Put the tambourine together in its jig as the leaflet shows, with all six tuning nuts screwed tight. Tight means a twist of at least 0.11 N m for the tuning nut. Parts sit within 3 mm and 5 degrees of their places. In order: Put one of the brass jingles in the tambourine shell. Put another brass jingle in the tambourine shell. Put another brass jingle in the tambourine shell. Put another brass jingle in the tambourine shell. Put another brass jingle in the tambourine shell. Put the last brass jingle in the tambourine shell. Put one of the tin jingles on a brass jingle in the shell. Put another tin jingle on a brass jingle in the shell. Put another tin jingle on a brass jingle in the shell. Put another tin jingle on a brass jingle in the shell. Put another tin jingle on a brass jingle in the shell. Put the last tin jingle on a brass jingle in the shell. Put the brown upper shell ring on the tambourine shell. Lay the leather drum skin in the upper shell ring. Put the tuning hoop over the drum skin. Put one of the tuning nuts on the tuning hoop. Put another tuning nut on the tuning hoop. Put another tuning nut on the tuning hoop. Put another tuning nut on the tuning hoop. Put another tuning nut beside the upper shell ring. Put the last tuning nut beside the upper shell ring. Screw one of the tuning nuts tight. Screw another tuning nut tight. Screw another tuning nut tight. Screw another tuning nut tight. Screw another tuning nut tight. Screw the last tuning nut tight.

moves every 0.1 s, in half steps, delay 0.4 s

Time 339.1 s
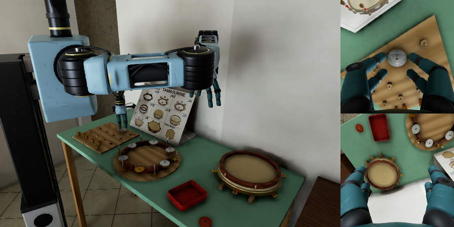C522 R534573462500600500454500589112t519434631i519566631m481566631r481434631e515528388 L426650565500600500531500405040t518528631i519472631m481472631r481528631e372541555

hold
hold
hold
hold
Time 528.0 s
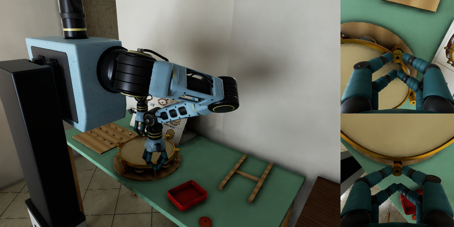C522 R484643451500600499597500525013t519485630i519515630m481505627r481495627e538554410 L464643524500600500559500581013t518515630i519486630m481495627r481505627e392561525

R484500517500658500500e478546487 L475498504500666500500
R488500520502658499500e476544488 L478498509500666500500
R493500521502660499500 L480498514500666500500t500483493i500527486m500516491r500484491
R497498521502660499500 L484498517500666500500
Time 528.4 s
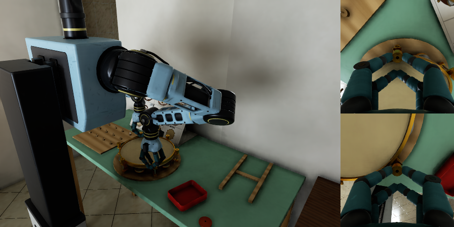C522 R481643452500600500583500444013t519485630i519515630m481505627r481495627e536563406 L460643522500600500600500506013t518515630i519486630m481495627r481505627e390557526

R505498522502660499500 L489498519500666500500
R510500520502658499500 L493498521500666500500
R513500518502658499500 L500498522500666500500t500484493i500526486r500485491
R518500513500658500500 L506498521502668499500
